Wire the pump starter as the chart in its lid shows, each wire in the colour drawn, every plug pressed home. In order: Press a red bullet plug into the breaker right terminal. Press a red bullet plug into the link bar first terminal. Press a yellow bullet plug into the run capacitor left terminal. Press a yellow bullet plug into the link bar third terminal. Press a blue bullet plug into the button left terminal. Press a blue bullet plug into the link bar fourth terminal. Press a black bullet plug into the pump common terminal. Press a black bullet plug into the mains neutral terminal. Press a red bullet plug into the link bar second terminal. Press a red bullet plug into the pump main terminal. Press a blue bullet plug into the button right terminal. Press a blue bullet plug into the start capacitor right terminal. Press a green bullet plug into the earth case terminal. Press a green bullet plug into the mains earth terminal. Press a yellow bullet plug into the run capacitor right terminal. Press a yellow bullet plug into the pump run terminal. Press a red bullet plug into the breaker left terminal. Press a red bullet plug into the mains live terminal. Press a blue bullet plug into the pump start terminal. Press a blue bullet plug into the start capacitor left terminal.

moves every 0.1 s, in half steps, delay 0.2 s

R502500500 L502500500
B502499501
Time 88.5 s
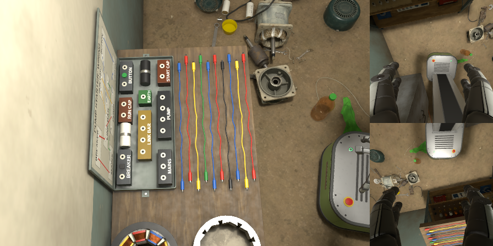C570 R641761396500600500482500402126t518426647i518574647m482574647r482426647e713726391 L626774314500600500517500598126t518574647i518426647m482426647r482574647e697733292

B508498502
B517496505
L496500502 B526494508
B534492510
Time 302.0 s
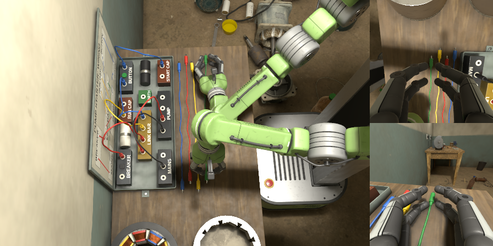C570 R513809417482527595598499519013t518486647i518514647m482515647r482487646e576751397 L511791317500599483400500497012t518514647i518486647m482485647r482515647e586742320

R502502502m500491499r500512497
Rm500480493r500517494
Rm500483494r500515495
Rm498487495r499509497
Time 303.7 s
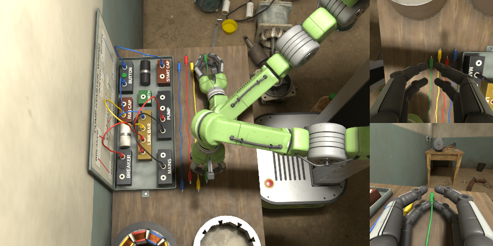C570 R512805417483533593598500518013t518486647i518514647m482510646r482492646e579750399 L511791318501599483400500497012t518514647i518486647m482485647r482515647e586742320

R496476499448506495500
R494476499450508496500
R494478499450508496500 L502502500496500499500
R494480501448506495500 L502514502478500499500
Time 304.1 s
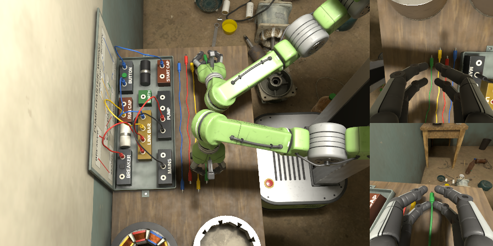C570 R512802417488562577599502514013t518486647i518514647m482510646r482492646e585747407 L511791318501599483400500497012t518514647i518486647m482485647r482515647e586742320

R496480501448506495500 L502526502455500499500
R498482500448508495500 L501532504445502499500
R498482500448508495500 L501532506443502498500
R496484499448506493500 L503534507443500500500
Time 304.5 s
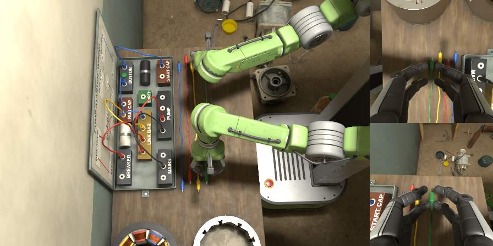C570 R511798416495589545600502507013t518486647i518514647m482510646r482492646e587744412 L511796317502591458400501497012t518514647i518486647m482485647r482515647e584743324

R496484499452506494500 L501534504449500501500
R498490498468504497500 L502522502467502499500
L502506500488502499500
R504500499
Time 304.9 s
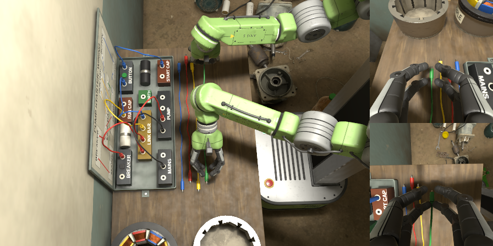C570 R509795415499599514600500503013t518486647i518514647m482510646r482492646e586743415 L511801317502571429400500498012t518514647i518486647m482485647r482515647e579745330

hold
hold
hold
hold
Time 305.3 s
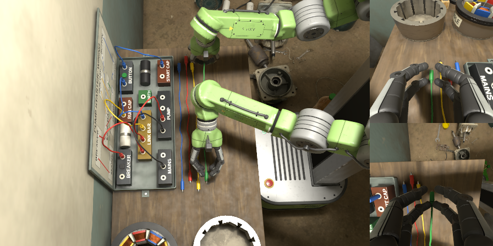C570 R510795414499599514600500502013t518486647i518514647m482510646r482492646e586743415 L511801317502570429400500498012t518514647i518486647m482485647r482515647e579745330

hold
R502500500
hold
hold
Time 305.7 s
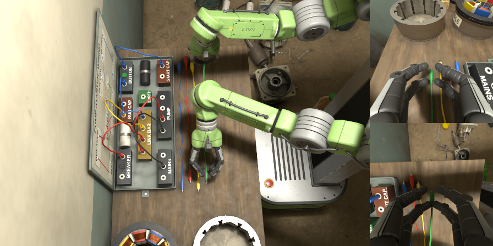C570 R510796415499599514600500502013t518486647i518514647m482510646r482492646e586743415 L511801317502570429400500498012t518514647i518486647m482485647r482515647e579745330

hold
L503516496
L505532495
L505536497
L504528499496500501500
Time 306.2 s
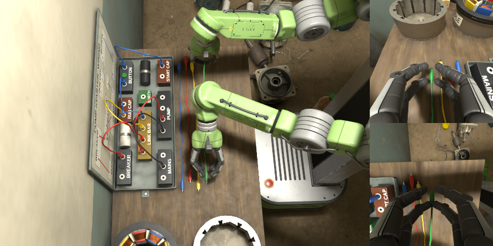C570 R510796415499599514600500502013t518486647i518514647m482510646r482492646e586743415 L511806317502570429400500498012t518514647i518486647m482485647r482515647e579746330

L514516501487508501500
L525506505481516502500
L529500506473518502500
L527500506469516504500
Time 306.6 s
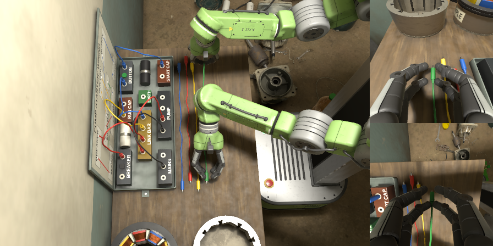C570 R510796415500599514600500502013t518486647i518514647m482510646r482492646e586743415 L514809317496563422400500505012t518514647i518486647m482485647r482515647e582749331

L519504506465512503500
L511506508463508502500
L502506509463504502500
L500508508465500503500
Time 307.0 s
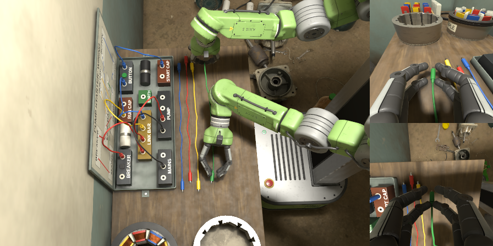C570 R510796414499599514600500502013t518486647i518514647m482510646r482492646e586743415 L517809319488540409401500513012t518514647i518486647m482485647r482514647e583750334

L501506504477500501500
Lr500501500
hold
Lm500501500
